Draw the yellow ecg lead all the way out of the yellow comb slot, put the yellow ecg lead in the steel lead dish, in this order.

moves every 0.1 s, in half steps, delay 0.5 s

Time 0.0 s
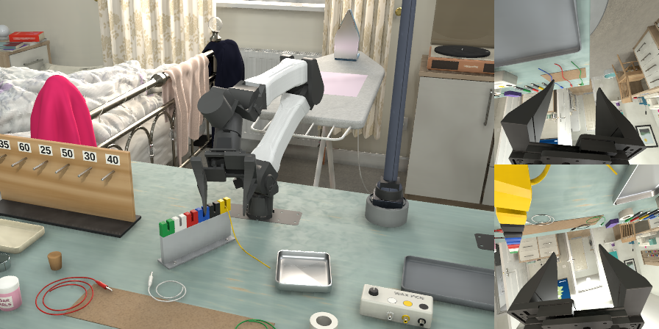C524 R490632488497560420599492490075 L641636448480576438577473442075

hold
R495490510508496505500
R488476526519488512487
R473466552531480521500
R458468580541474524488
R450482601548474520500
R450500610547474511488
R458524608540472501500
R466548601532468495500
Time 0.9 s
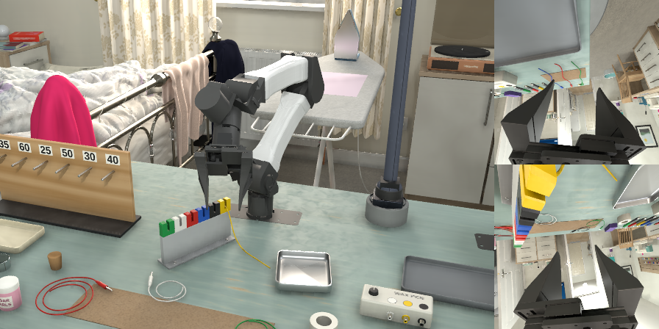C524 R489630492498566425600498495062 L641636448480576438577473442075

R481572584520460487500
R496590566512450481500
R508588544506452480500
R514568527501460483497
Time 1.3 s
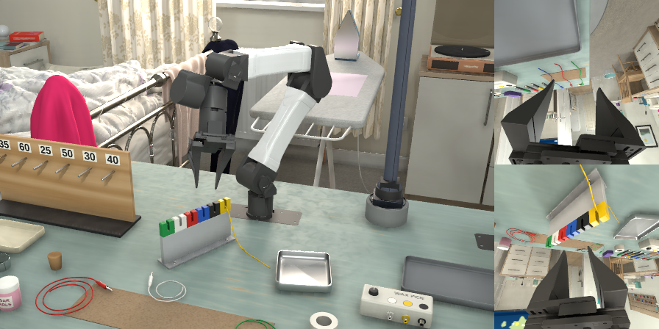C524 R479628511500585448599508513038 L641636448480576438577473442075

R513542513499474491497
R506520506500486496500
R501508502
hold
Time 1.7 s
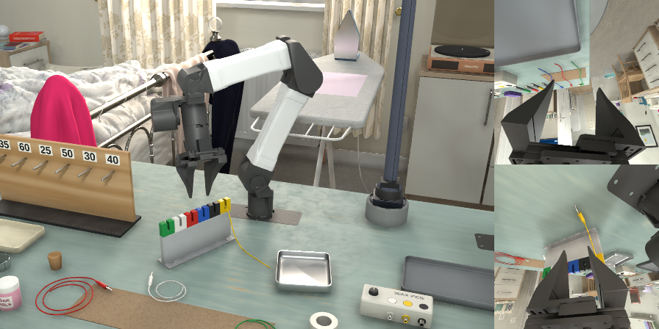C524 R476642526520590462591497541038 L641636448480576438577473442075

hold
hold
R501520506502508499495
R502538508502514499493
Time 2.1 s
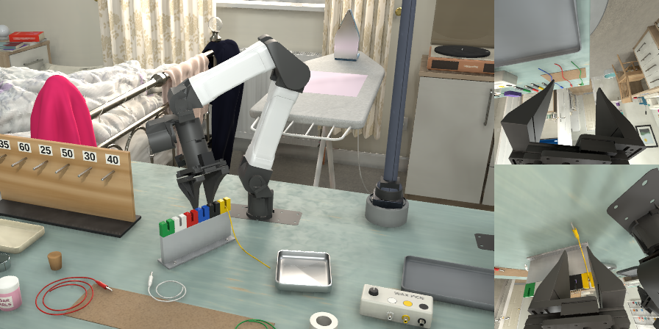C524 R477649528531589466584492554035 L641636448480576438577473442075

R505546509502516499500
R503540505500512500500
R501534502
R503526501
R503516501
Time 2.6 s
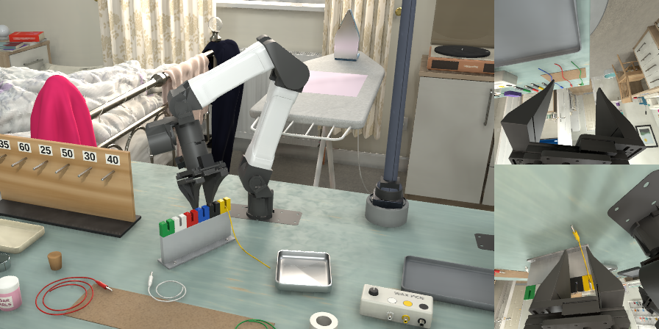C524 R478651529530589465585491552028 L641636448480576438577473443075

hold
hold
R502502499500500500472
hold
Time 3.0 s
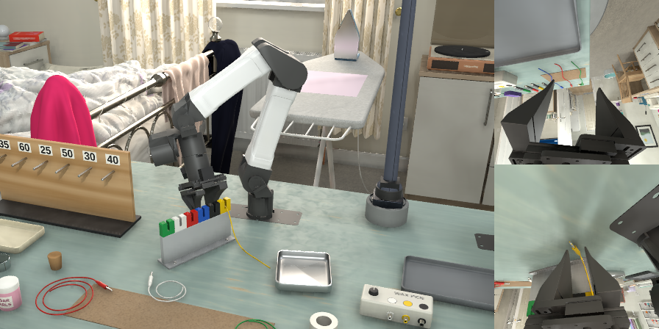C524 R478659530528589464588491547028 L641636448480576438577473442075

hold
hold
hold
hold
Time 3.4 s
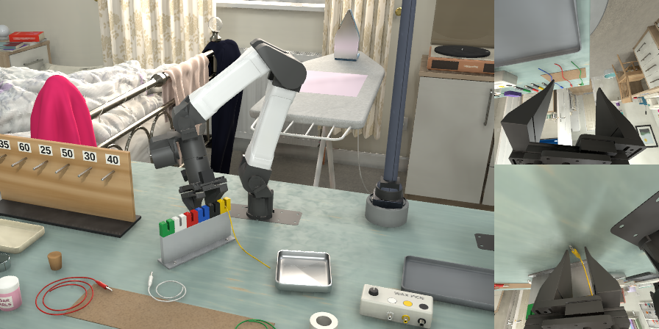C524 R478660530528589464588491547028 L641636448480576438577473442075

R497484502501506502500
R489462505505510504500
R477430505507516507500
R469408507509520511500
R468394505511522514500
R472386503510524517500
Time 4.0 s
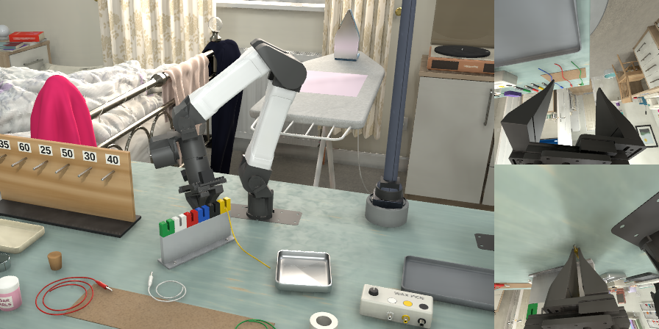C524 R478660530528589464588492546007 L641636448480576438577473442075

R475382497504522526500
R479382492498520534500
R490384480494512539500
R505388466490502541500
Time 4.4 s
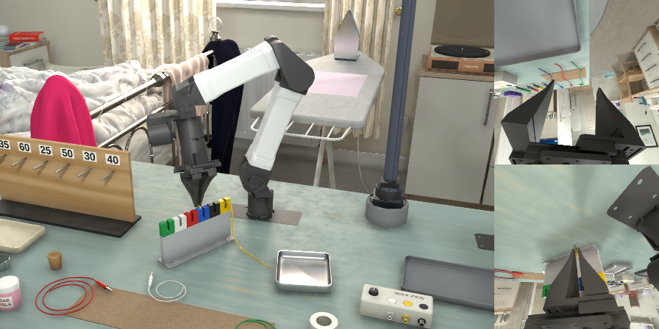C524 R473646531519592466593495536007 L641636448480576438577473442075

R524396448484488535500
R539406437480478529500
R549416428479472520500
R557420425481470514500
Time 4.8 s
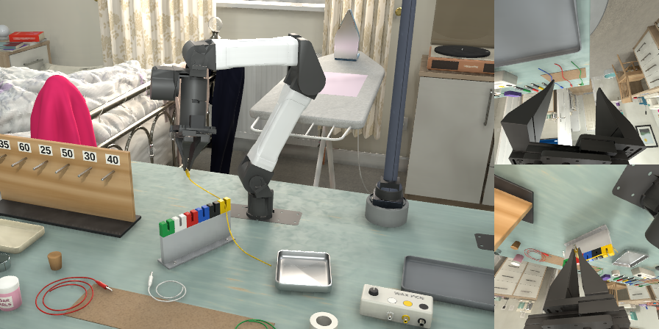C524 R468623530495594467597513522007 L641636448480576438577473442075

R562422422479468508500
R564424425479470504500
R570432431480472498500
R579442430484472493500
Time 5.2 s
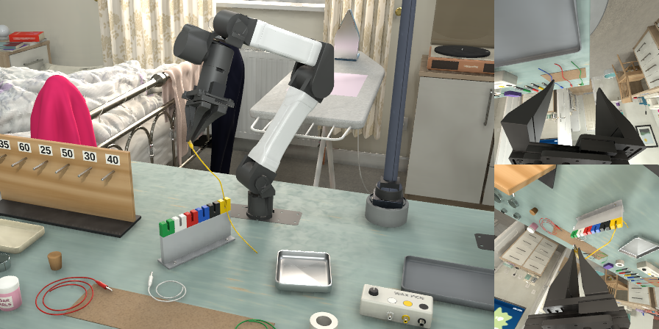C524 R472604519478587455589537528007 L641636448480576438577473442075

R588458437491472489500
R589470443495474489500
R596480450500476488500
R599488455503476489500
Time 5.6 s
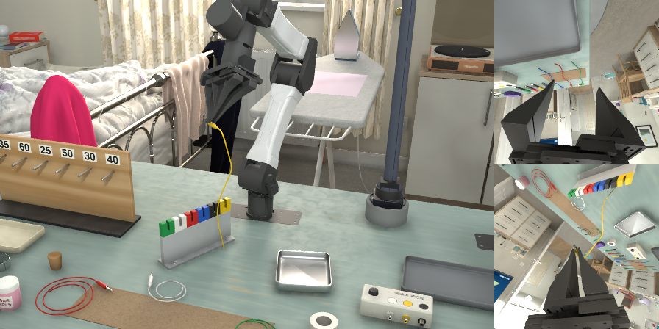C524 R485590504486579440579545541007 L641636448480576438577473442075

R595494460505480490500
R590498466506484491500
R571496475503488493500
R551496480501492494500
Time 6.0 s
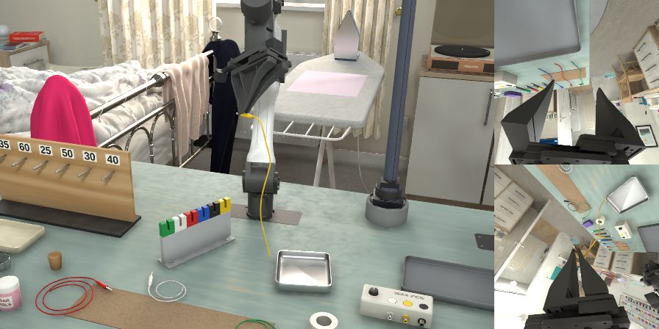C524 R502582493505576435572542555007 L641636448480576438577473442075

R526496489501496497500
hold
hold
hold
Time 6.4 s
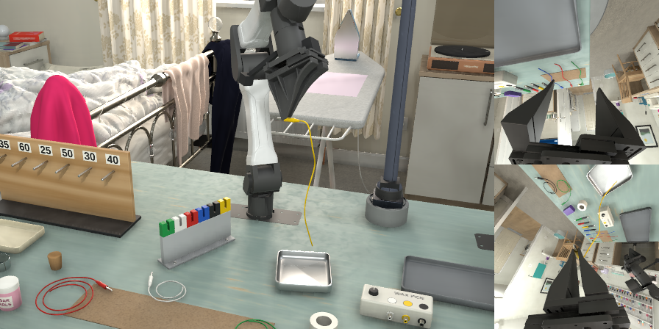C524 R520582486518578440567535566007 L641636448480576438577473442075

hold
hold
hold
hold
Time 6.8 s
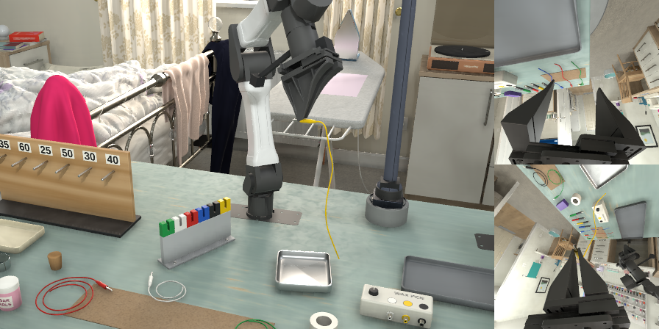C524 R525581484522578441565533568007 L641636448480576438577473442075

hold
hold
hold
hold
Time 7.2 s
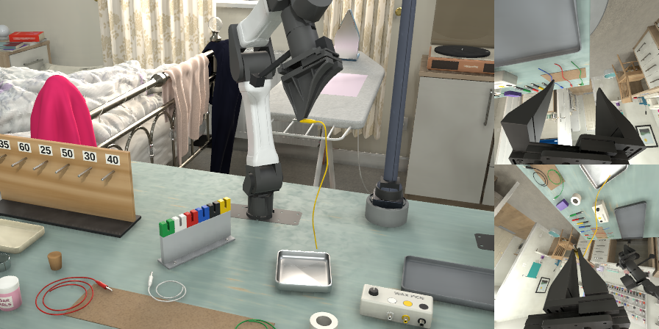C524 R525581484522578441565533568007 L641636448480576438577473442075

hold
hold
hold
hold
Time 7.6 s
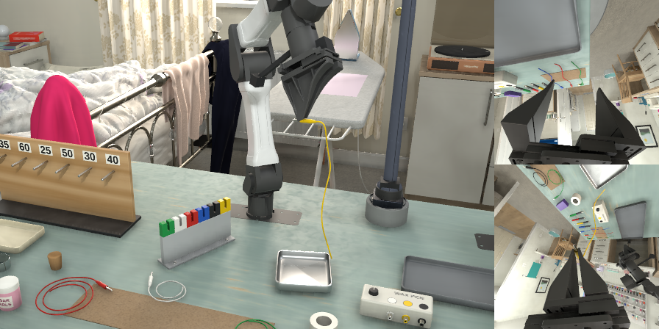C524 R525581484522578441565533568007 L641636448480576438577473442075

hold
hold
hold
hold
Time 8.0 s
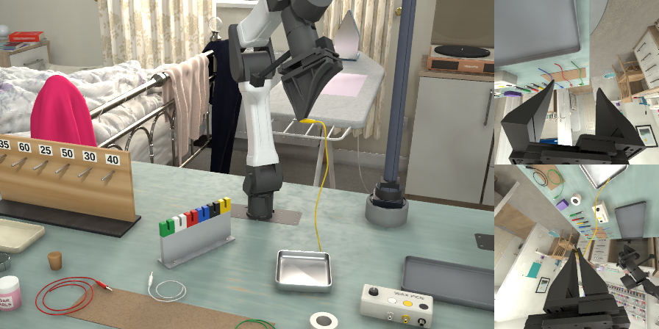C524 R525581484522578441565533568007 L641636448480576438577473442075

hold
hold
hold
hold
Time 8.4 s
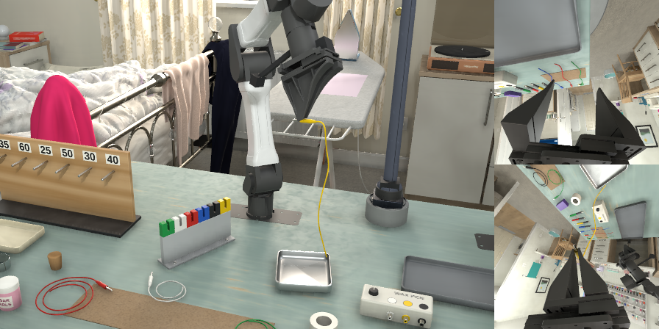C524 R525581484522578441565533568007 L641636448480576438577473442075

hold
hold
hold
hold
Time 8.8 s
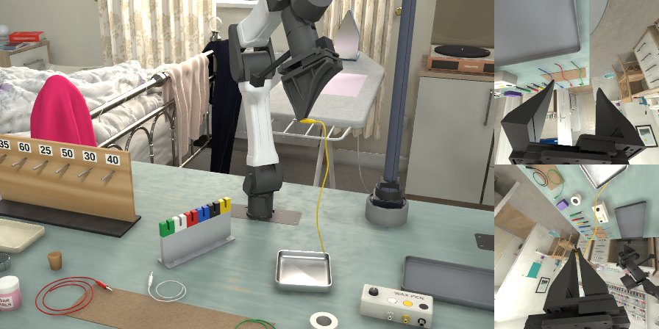C524 R525581484522578441565533568007 L641636448480576438577473442075

hold
hold
hold
hold
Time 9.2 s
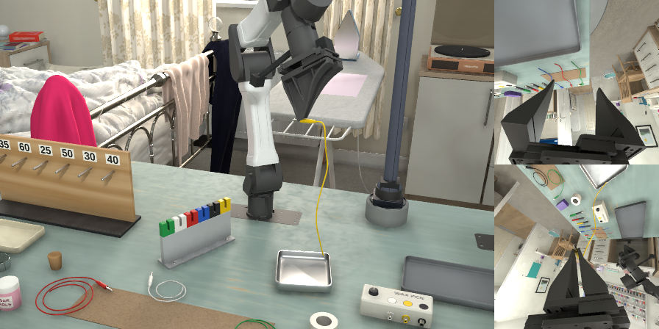C524 R525581484522578441565533568007 L641636448480576438577473442075

hold
hold
hold
hold
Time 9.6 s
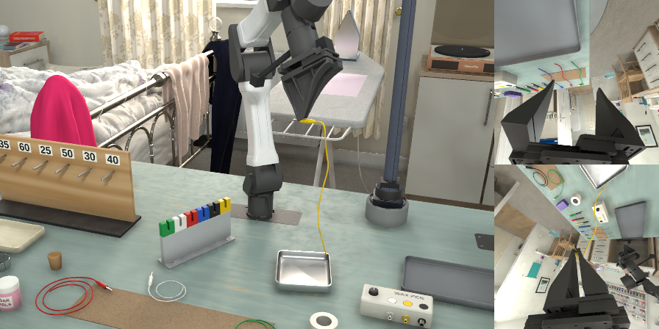C524 R525581484522578441565533568007 L641636448480576438577473442075

hold
hold
R494522499510500505500
R487548498521502508500
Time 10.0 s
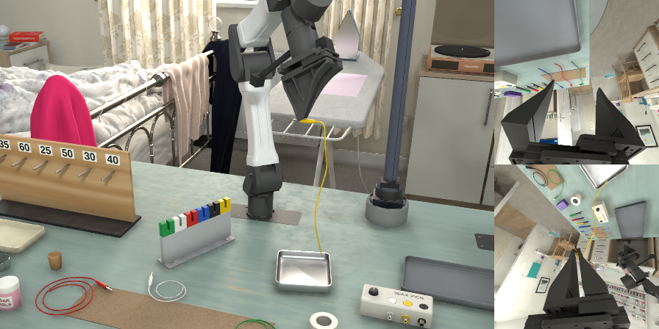C524 R525581484522578441565533568007 L641636448480576438577473442075

R474572495523502507500
R458582493519504500500
R442584493515506493500
R438576498512510488500
R468572529512512485500
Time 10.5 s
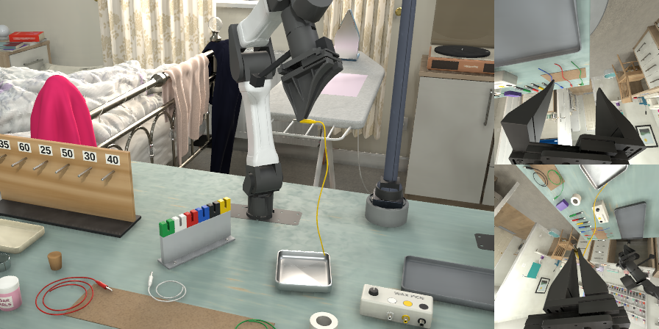C524 R525582484521579442565533569007 L641636448480576438577473442075

R511568559514510484500
R544570572514510484500
R560570559512512485500
R576570536512514485500
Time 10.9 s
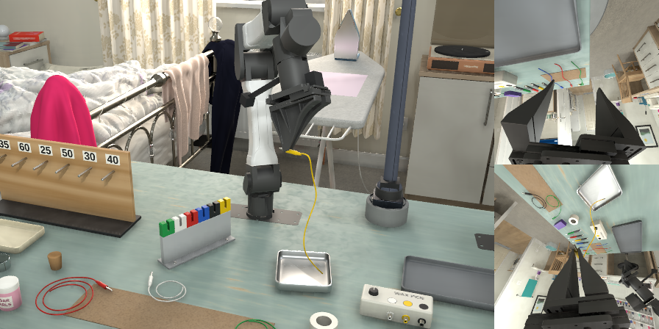C524 R517597483518587454567524571007 L641636448480576438577473443075

R588568514511518487500
R596558495507520489500
R596552488506524491500
R579550484505528492500
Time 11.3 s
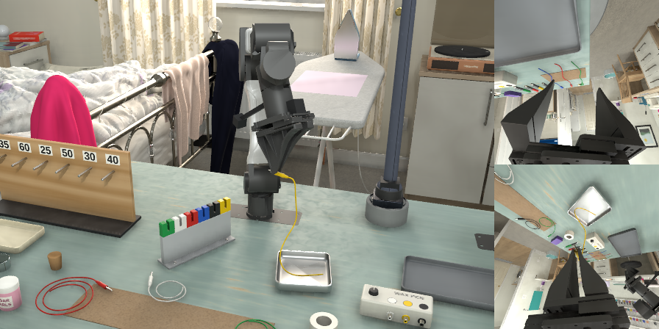C524 R516611492523589460574511567007 L641636448480576438577473442075

R557552486504532495500
R531552481504536495500
R510552470503540498500
R494550466502540499500
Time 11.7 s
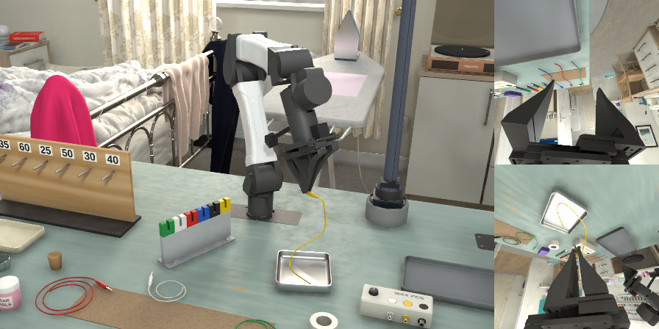C524 R533624496527589463581499559007 L641636448480576438577473442075

R482550467501538497500
R459550471501540497500
R440550476501540497500
R431548479502540499500
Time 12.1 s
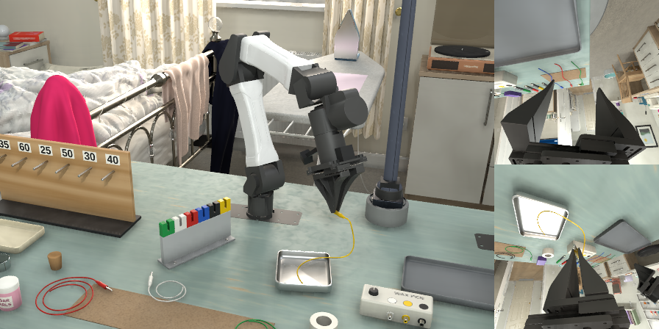C524 R545633492523589460592494540007 L641636448480576438577473443075

R433546482500538500500
R445542487500532500500
R458544493500524500500
R475540497500514500500
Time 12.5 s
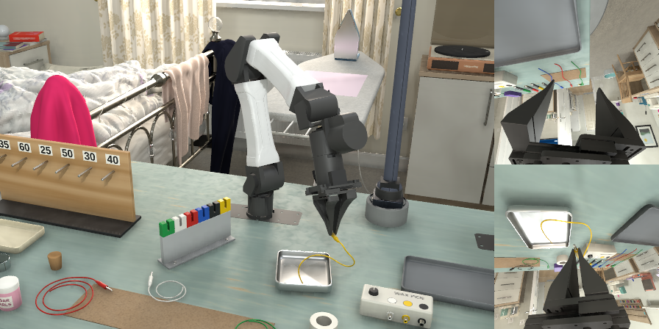C524 R543642487515589456598492518007 L641636448480576438577473442075

R487536501
R496524500
hold
hold
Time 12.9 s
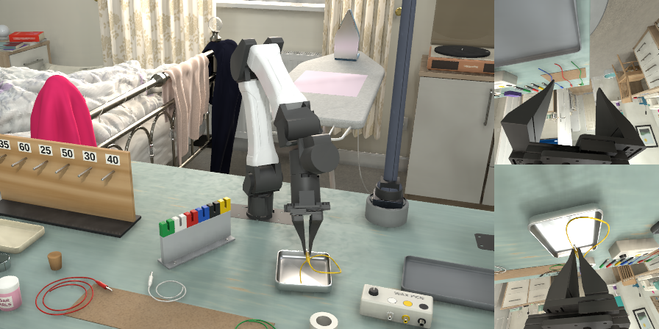C524 R530651482503589454599491489007 L641636448480576438577473442075

hold
R491490501
R483478503
R473470502
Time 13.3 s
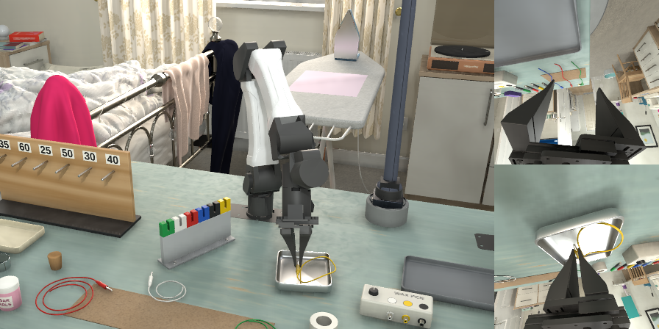C524 R527658482500589454598491483007 L641636448480576438577473442075

R466470502
R463480501
R463488501
R475496501
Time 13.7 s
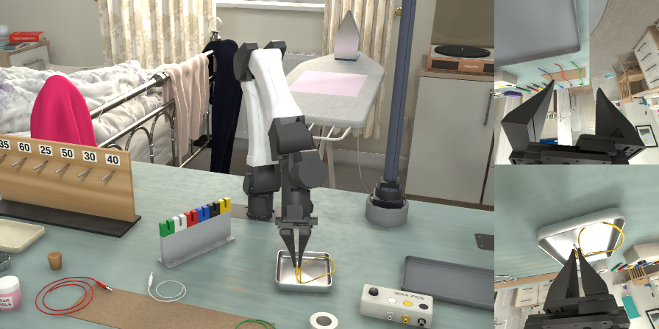C524 R526657482500589454598491483007 L641636448480576438577473442075

R488500500
R510504501
R523508500
R531518500
